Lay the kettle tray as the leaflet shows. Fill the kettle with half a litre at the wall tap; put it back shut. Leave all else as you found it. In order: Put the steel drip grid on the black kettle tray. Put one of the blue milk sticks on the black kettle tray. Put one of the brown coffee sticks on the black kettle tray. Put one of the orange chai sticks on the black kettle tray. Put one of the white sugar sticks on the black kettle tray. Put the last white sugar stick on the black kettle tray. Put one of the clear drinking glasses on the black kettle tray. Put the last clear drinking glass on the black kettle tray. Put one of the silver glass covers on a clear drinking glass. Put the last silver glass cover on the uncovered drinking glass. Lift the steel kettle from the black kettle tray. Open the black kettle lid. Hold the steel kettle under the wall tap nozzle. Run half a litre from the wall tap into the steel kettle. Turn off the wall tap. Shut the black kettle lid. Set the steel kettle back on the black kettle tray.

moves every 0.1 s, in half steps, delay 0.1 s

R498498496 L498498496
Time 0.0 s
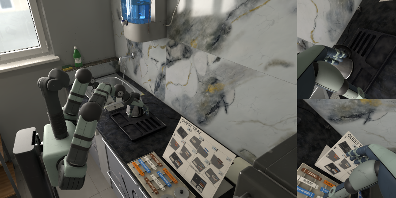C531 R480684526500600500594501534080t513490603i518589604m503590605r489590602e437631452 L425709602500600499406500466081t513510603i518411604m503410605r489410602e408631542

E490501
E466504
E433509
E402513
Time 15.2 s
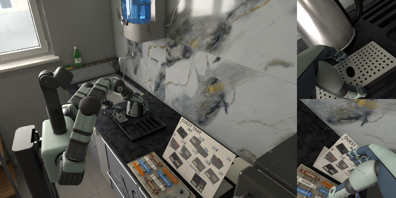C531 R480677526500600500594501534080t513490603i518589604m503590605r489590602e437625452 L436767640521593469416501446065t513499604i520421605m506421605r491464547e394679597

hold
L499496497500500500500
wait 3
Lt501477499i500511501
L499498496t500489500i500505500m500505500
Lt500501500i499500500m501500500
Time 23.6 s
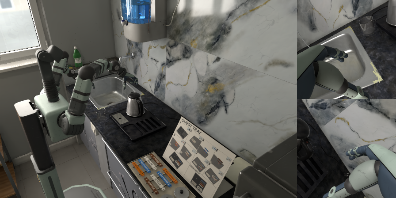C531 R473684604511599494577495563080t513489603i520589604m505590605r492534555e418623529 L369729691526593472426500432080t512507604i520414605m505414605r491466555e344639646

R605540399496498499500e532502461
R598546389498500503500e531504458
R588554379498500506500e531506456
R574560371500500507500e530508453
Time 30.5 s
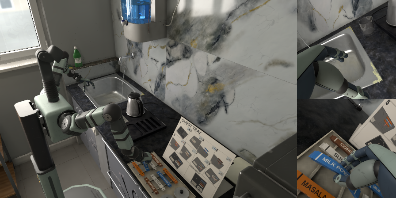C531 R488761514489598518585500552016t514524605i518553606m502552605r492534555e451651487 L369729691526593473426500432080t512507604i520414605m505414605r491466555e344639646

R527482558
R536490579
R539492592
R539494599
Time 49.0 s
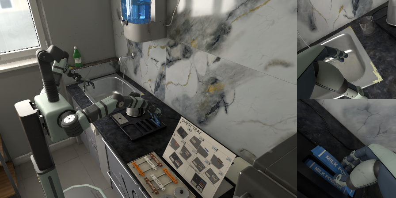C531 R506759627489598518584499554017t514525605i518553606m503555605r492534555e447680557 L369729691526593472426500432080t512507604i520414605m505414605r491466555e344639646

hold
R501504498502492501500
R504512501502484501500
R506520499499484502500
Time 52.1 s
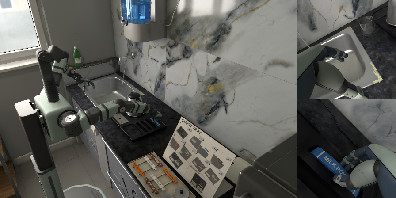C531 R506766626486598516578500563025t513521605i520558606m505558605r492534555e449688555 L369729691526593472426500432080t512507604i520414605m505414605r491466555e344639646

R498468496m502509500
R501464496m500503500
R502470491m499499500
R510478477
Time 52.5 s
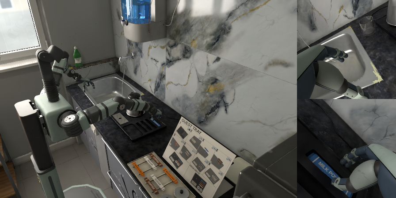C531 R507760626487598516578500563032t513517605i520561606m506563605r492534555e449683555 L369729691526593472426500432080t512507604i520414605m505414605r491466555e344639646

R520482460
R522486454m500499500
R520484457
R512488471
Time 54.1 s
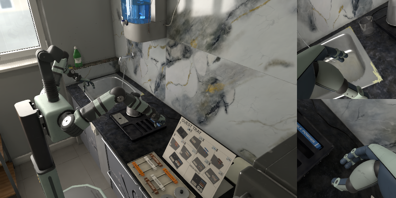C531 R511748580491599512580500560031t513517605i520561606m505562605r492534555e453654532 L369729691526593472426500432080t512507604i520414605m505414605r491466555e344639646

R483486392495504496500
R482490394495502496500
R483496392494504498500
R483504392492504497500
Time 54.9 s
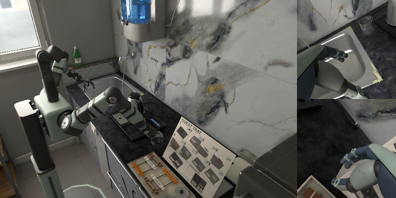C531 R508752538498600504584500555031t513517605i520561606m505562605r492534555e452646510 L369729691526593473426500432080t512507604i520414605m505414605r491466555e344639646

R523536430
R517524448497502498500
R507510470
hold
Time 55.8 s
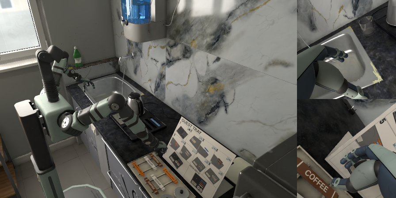C531 R512757526500600501585500553031t513517605i520561606m505562605r492534555e455651505 L369729691526593473426500432080t512507604i520414605m505414605r491466555e344639646

hold
hold
hold
R487512498
R475528496498502499500
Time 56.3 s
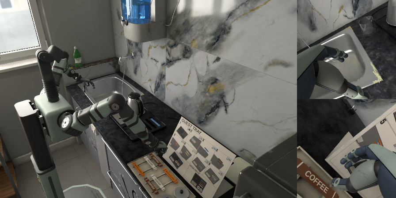C531 R512758526500600501585500553031t513517605i520561606m505562605r492534555e455652505 L369729691526593473426500432080t512507604i520414605m505414605r491466555e344639646

R471542496
R471548496
R480544497
R491534498
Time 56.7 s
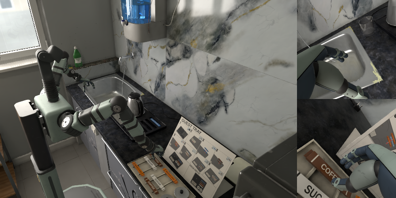C531 R506769526500600500585500552031t513517605i520561606m505562605r492534555e458658506 L369729691526593473426500432080t512507604i520414605m505414605r491466555e344639646

R497518498
hold
hold
Rt501508500i498494500m498497501
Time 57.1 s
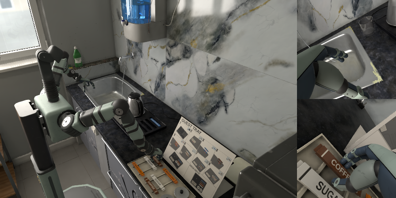C531 R506771526500600500585500552031t513517605i520561606m505561605r492534555e459660506 L369729691526593473426500432080t512507604i520414605m505414605r491466555e344639646

Ri498492499m498493500
hold
Ri499497500
hold
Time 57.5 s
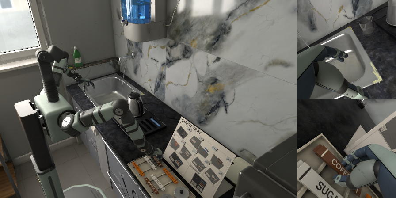C531 R506771526500600500585500552018t514524605i518554605m503555605r492534555e459660506 L369729691526593473426500432080t512507604i520414605m505414605r491466555e344639646

hold
hold
hold
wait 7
R498474499
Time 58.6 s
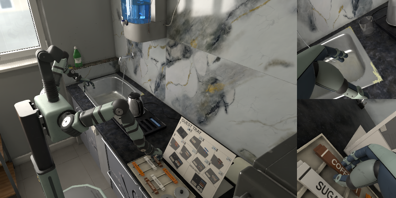C531 R506771526500600500585500552017t514525605i517554606m503555605r492534555e459660506 L369729691526593473426500432080t512507604i520414605m505414605r491466555e344639646

R497450500
R495440504
R494444511
R494458535
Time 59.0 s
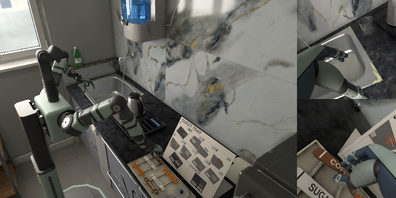C531 R505761526500600500585500552017t514525605i517554606m503555605r492534555e454650506 L369729691526593473426500432080t512507604i520414605m505414605r491466555e344639646

R493474562
R494486585
R497492598
R501494603500498500500
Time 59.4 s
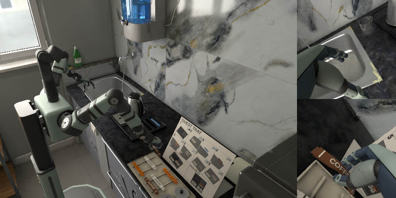C531 R504756541500600500585500552017t514525605i517554606m503555605r492534555e452647518 L369729691525593473426500432080t512507604i520414605m505414605r491466555e344639646

R501494603
R503494602
R503494602
R502496601
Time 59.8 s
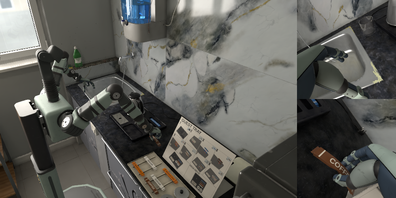C531 R505755567500600499585501553017t514525605i517554606m503555605r492534555e449650532 L369729691526593473426500432080t512507604i520414605m505414605r491466555e344639646

R499498602
R499498599
R497500600
R494502598
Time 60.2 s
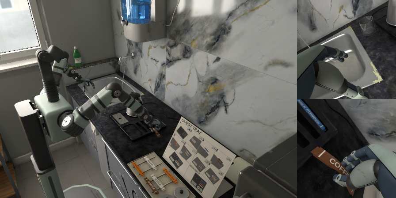C531 R505755590500600499585501553017t514525605i517554606m503555605r492534555e446655545 L369729691526593473426500432080t512507604i520414605m505414605r491466555e344639646

R490504600
R486506599501498498500
R481508596
R476510582
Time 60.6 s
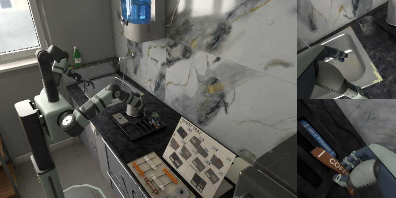C531 R502757609500600499584501554017t514525605i517554606m503555605r492534555e442665557 L369729691526593472426500432080t512507604i520414605m505414605r491466555e344639646

R474512568
R479512542
R487512520
R495506504
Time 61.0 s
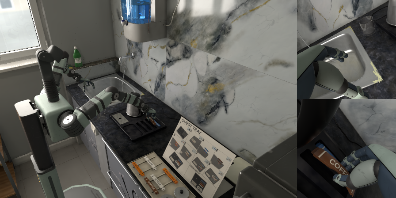C531 R497760623500600499584500554017t514525605i517554606m503555605r492534555e439671563 L369729691526593472426500432080t512507604i520414605m505414605r491466555e344639646

hold
hold
hold
hold
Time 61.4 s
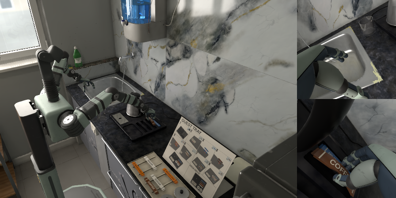C531 R497760623500600500584500554017t514525605i517554606m503555605r492534555e439672563 L369729691526593473426500432080t512507604i520414605m505414605r491466555e344639646

hold
R501498496
hold
R499498494
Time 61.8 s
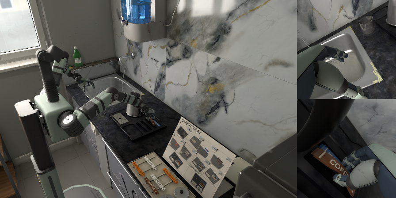C531 R497760623500600500584500554017t514525605i517554606m503555605r492534555e439672563 L369729691526593472426500432080t512507604i520414605m505414605r491466555e344639646

hold
hold
hold
hold
hold
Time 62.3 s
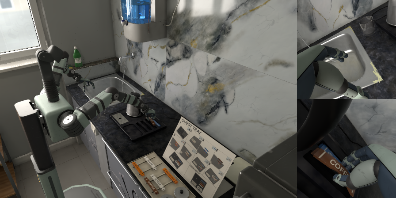C531 R497760623500600499584500554017t514525605i517554606m503555605r492534555e439671563 L369729691526593472426500432080t512507604i520414605m505414605r491466555e344639646

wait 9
R502512497500494500500
R505526496502490501500
R505530496
R501526496
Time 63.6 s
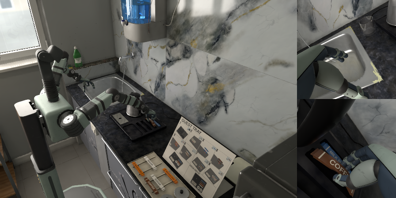C531 R498765623499600500582501557017t514525605i517554606m503555605r492534555e441675562 L369729691526593472426500432080t512507604i520414605m505414605r491466555e344639646

R495514494
R490502493
R489496492
R490498490
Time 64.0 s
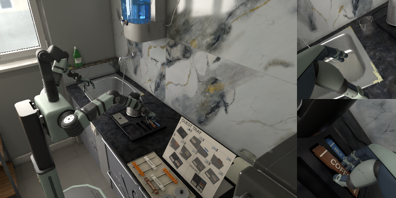C531 R496767622500600500582500557017t514525605i517554606m503555605r492534555e441675562 L369729691526593472426500432080t512507604i520414605m505414605r491466555e344639646

hold
R501500496
R503500500
R504498501
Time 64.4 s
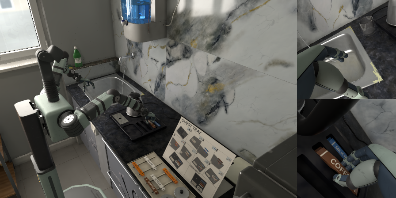C531 R496767621500600500582500557017t514525605i517554606m503555605r492534555e441675562 L369729691526593472426500432080t512507604i520414605m505414605r491466555e344639646

hold
hold
hold
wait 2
Rt498498499i502502499m502501500
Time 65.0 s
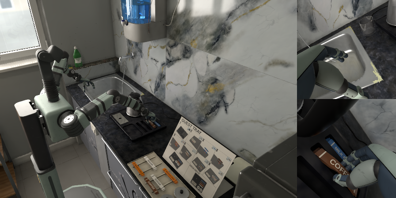C531 R497767622499600500582500557017t514525605i517554606m503555605r492534555e441675562 L369729691526593472426500432080t512507604i520414605m505414605r491466555e344639646

R500496497t498494499i502505499m502505500
R500480497t499492499i502507500m502507500
R499462494t500494500
R499456484m500503500
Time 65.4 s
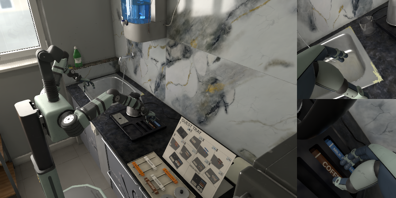C531 R497762621500600500582500557031t513517604i520561605m506561605r492534555e440672562 L369729691526593472426500432080t512507604i520414605m505414605r491466555e344639646

R500462470
R502474447502500501500i500501500
R505482424503500502500
R505486409503500502500
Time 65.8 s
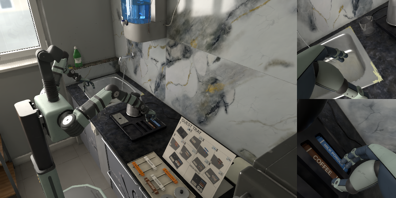C531 R497757611499600501582500557032t513517604i520561605m505562605r492534555e442662555 L369729691526593472426500432080t512507604i520414605m505414605r491466555e344639646

R503486405503502502500
R503486410503502502500
R502484417503500502500
R503486432
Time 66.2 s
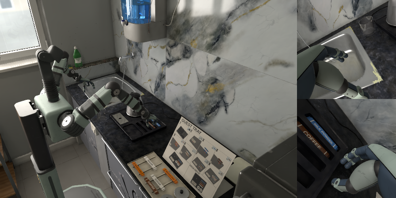C531 R499753590498600504582500557032t513517604i520562605m505562605r492534555e445652544 L369729691526593472426500432080t512507604i520414605m505414605r491466555e344639646

R502488451502500501500
R502494474
R500498490
hold
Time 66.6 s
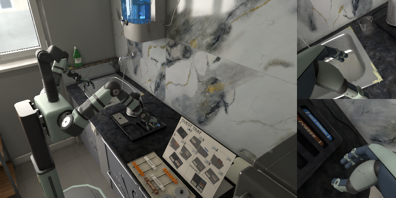C531 R499752585497600505582500557032t513517604i520562605m505562605r492534555e446650539 L369729691526593472426500432080t512507604i520414605m505414605r491466555e344639646

hold
R498498499
R500488497e500494503 L498488496e502492501
R500474497e500480503 L500474497e502478501
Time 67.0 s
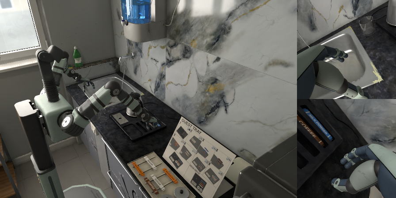C531 R499752586497600504582500557032t513517604i520562605m505562605r492534555e446649540 L369728691526593472426500432080t512507604i520414605m505414605r491466555e344638646

R500460497e502466501 L500458497e502464501
R498450499e500458500 L500448497e501456498
R500448497e500456500 L498448496e502456497
R498454496e500460500 L498454496e503460500
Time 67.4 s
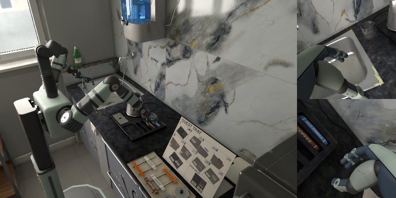C531 R499741586497600504582500557032t513517604i520562605m505562605r492534555e446639539 L369718691526593473426500432080t512507604i520414605m505414605r491466555e344629645

R500460497e502464501 L500460497e502462501
R500462497e503466502 L500460497e500464503
R500462497e503466502 L500462497e502464504
R500470497e506472505 L500470497e504468508
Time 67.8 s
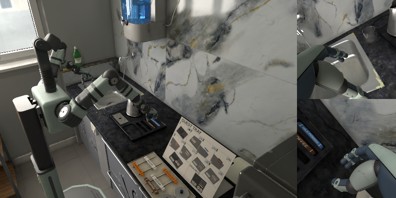C531 R499733586497600504582500557032t513517604i520562605m505562605r492534555e446631539 L369710691526593472426500432080t512507604i520414605m505414605r491466555e344620645

R500484497 Le504484508
R498496499 L500496497
hold
hold
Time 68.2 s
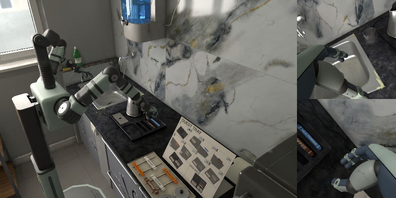C531 R499731586497600504582500557032t513517604i520562605m505562605r492534555e446629540 L369708691525593472426500432080t512507604i520414605m505414605r491466555e344618646

hold
R499504472 L498496496
R501510446502500501500
R504516421503502502500
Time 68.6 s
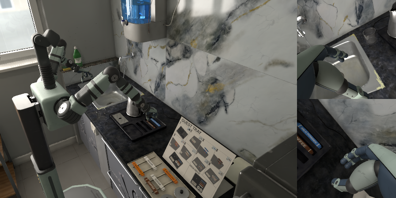C531 R499733578497600505582500557032t513517604i520562605m505562605r492534555e447628536 L369708691526593472426500432080t512507604i520414605m505414605r491466555e344618646

R503520405503502502500
R504522398503500502500
R502522397505500504500
R502524397505502504500
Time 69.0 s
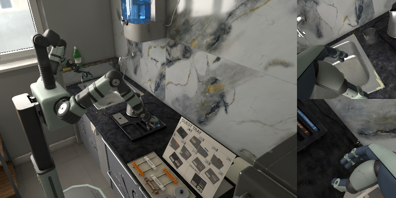C531 R500738557494600508583500556032t513517604i520562605m505562605r492534555e453629523 L369708691526593473426500432080t512507604i520414605m505414605r491466555e344618646

R502524397503502502500
R502522397503502502500
R503522400
R502522397503500502500
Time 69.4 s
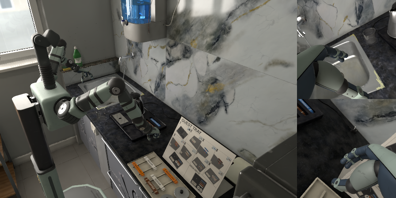C531 R501742537493599510584500555032t513517604i520562605m505562605r492534555e457633507 L369708691526593473426500432080t512507604i520414605m505414605r491466555e344618646

R502522397503500502500
R503522400503502502500
R504524398503502502500
R504524398503502502500
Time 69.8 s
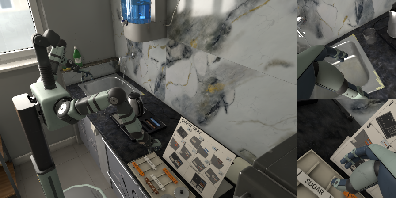C531 R502748513491599513584500554032t513517604i520562605m505562605r492534555e458639492 L369708691526593473426500432080t512507604i520414605m505414605r491466555e344618646

R502522397503502502500
R501522398503500502500
R503524400503500502500
R505522404503502502500
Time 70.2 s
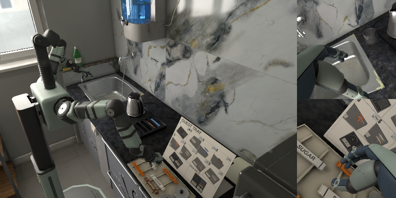C531 R503753493490598516584500554032t513517604i520562605m505562605r492534555e456649479 L369708691526593473426500432080t512507604i520414605m505414605r491466555e344618646

R504520408503502502500
R502516427
R500510447
R498504473
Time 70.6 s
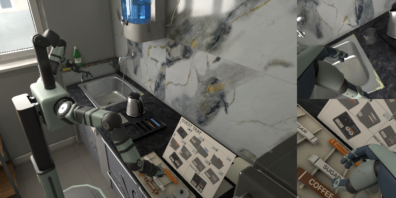C531 R504757477489598517585500553032t513517604i520562605m505562605r492534555e453657469 L369708690525593473426500432080t512507604i520414605m505414605r491466555e344618646

R498500493
hold
hold
hold
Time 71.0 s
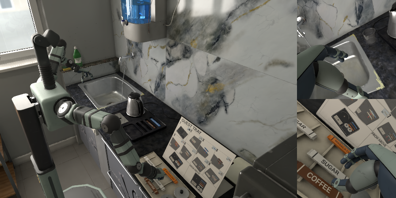C531 R504757476489598517585500553032t513517604i520562605m505562605r492534555e453658468 L369708691525593473426500432080t512507604i520414605m505414605r491466555e344618646

hold
R497498500
R498498503
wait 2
R497498500
hold
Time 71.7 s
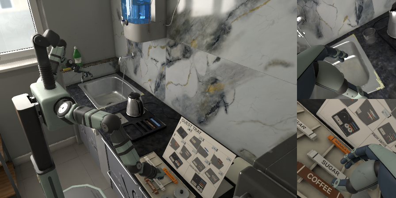C531 R504757476489598517585500553032t513517604i520562605m505562605r492534555e453658468 L369708691525593473426500432080t512507604i520414605m505414605r491466555e344618646

R491504498
R481518498502502501500
R472534497
R471544496501502498500
R475546496
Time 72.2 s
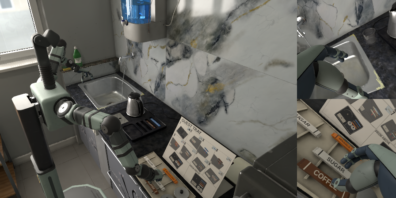C531 R500764476489598518585500552032t513517604i520562605m505562605r492534555e452662466 L369708691525593473426500432080t512507604i520414605m505414605r491466555e344618646

R487538500
R494526501
hold
hold
